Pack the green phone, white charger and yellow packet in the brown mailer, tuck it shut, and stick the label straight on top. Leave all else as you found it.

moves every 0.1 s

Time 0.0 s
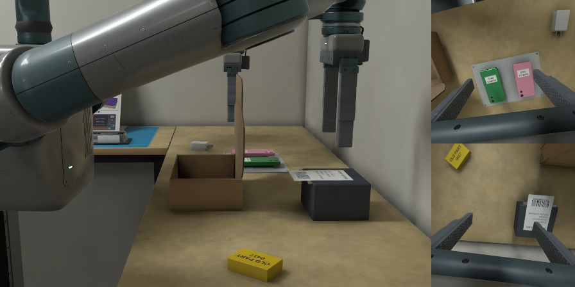C512 R552540461500600500506500600128e508487390 L513550590500600500506500600128e452498648

R499499499 L499499499
R498497493
R497495484
R495489465
R493483444
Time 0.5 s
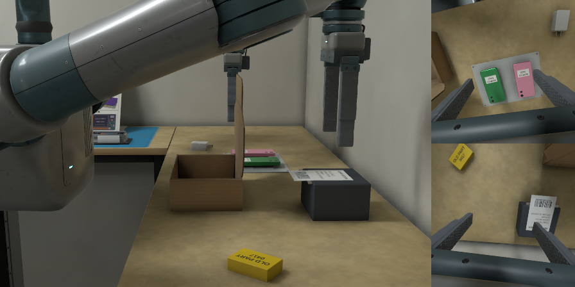C512 R552540459500600500506500600128e507486387 L513550590500600500506500600128e452498648

R492478427
R490476418e466496446
R491478426e464488454
R492482442e470486467
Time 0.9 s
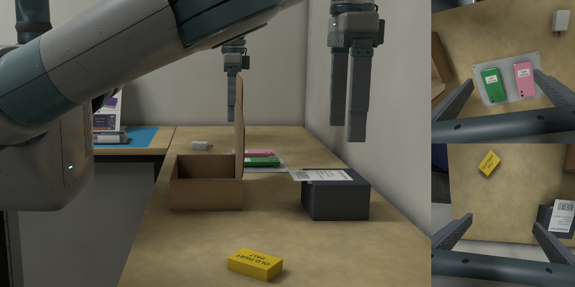C512 R549532434500600501506499600128e497485370 L513550590500600500506500600128e452498648

R495488463
R497494481
hold
hold
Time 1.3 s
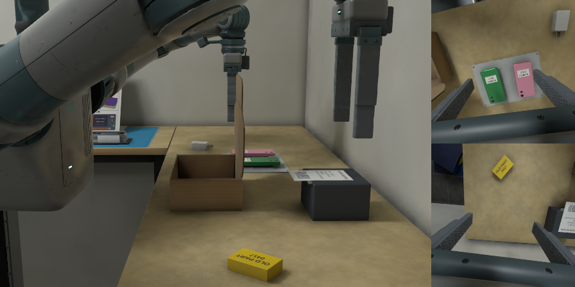C512 R548530425500600500506500600128e492483365 L513550590500600500506500600128e452498648

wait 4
R498499499
hold
R498498499
hold
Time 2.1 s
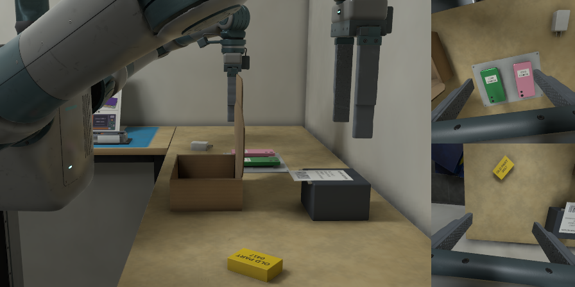C512 R548530425500600500506500600128e491483365 L513550590500600500506500600128e452498648

hold
R499499499
hold
B499501500
B492504500
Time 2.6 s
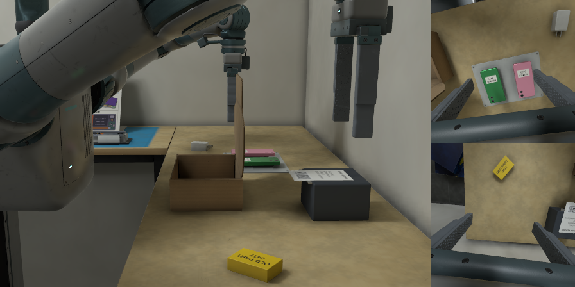C512 R548530425500600500506500600128e491483365 L512550590500600500506500600128e452498648

B480509500
B466515501
B454521501
B446525501
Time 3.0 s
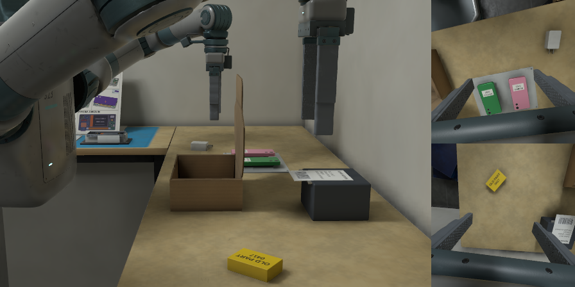C512 R536530431500600500506500600128e480483371 L501550596500600500506500600128e440498654

B442526501
B442526501
B446524501
B453522501
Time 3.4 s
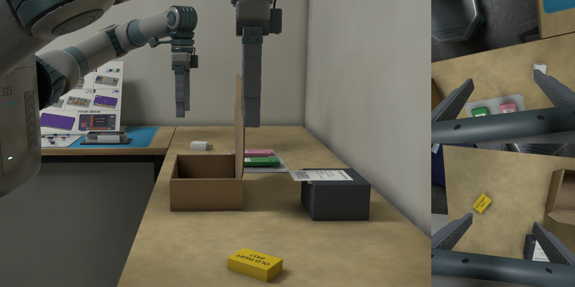C512 R511529445500600500505500600128e457483383 L475550610500600500505500600128e417498666

B463517501
B476511500
B490504500
hold
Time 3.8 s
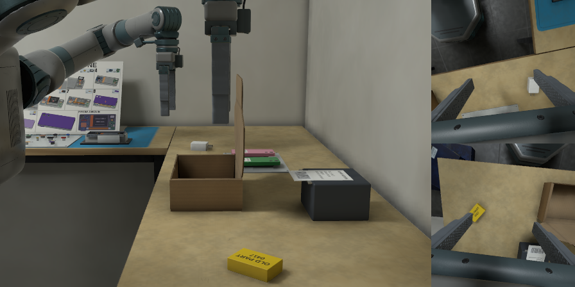C512 R503529450500600500505500600128e447483389 L466550614500600500505500600128e406498672

hold
hold
hold
hold
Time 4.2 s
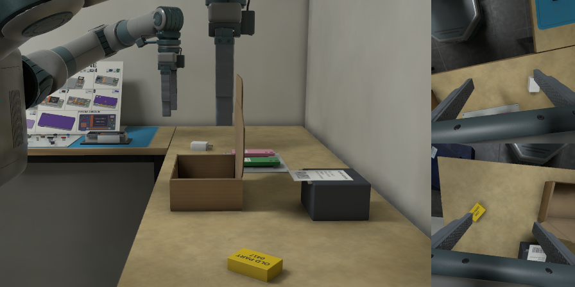C512 R503529449500600500505500600128e447483389 L467550614500600500505500600128e406498671

hold
hold
hold
hold
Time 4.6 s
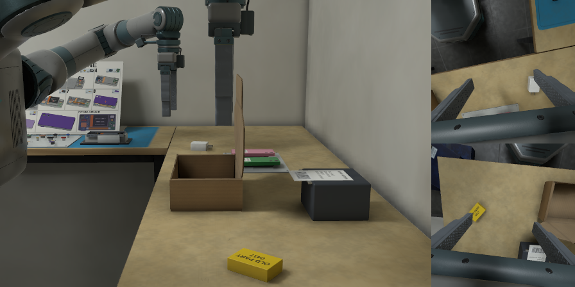C512 R503530449500600500505500600128e447483389 L467550614500600500505500600128e406498672

hold
R501507494500503500500 L507501495
R504516487500506500500 L517504489
R509534475500514500500 L535509479500499500500
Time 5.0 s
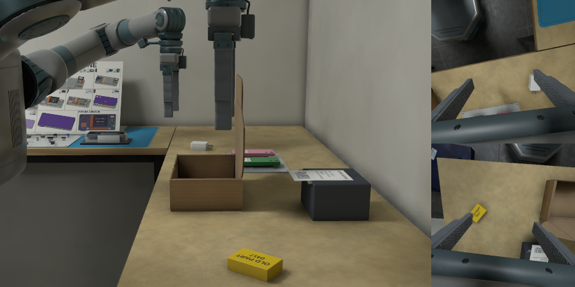C512 R504531448500600500508500600128e447484388 L469551613500600500505500600128e408497671

R514548465500521500494 L550513470500498500500
R517559457500527500500 L563516464500497500500e560469463
R518563454500530500466e493532477 L569518460500496499489e564471457
R518564453500530499500e492530479 L569518460500496499500
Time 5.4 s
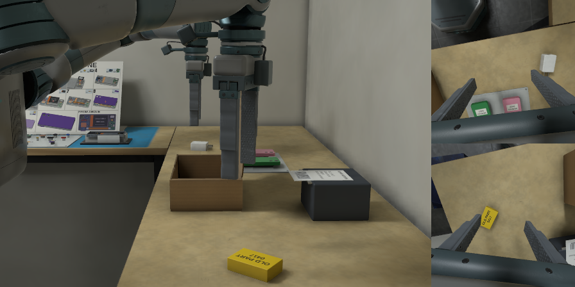C512 R510551434499600500537500593088e445493381 L489556602499600500502500600117e424488661

R517561455500528499483 L567518461500496498482
R513551463500521499500 L567518461500497498500
R509537473500514499500 L568518461500497498486
R505521484 L568518461500497499500e559502445
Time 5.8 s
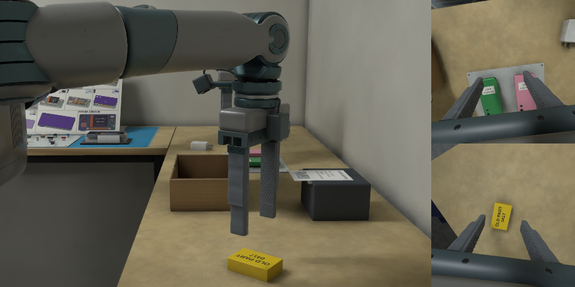C512 R514567423500600500557500582075e443501376 L511562589499600500498500600085e444484646

L565517463e554505444
R500502498 L553514469500498499500
L539510478
L523505487
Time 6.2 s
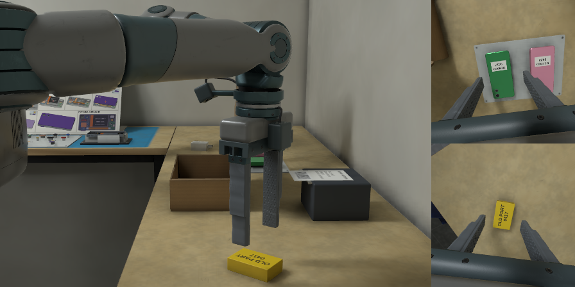C512 R514569422500600500558500581075e443503375 L526567580499600501496499600085e459486630

R499498501
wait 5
R499499501
L498498501
hold
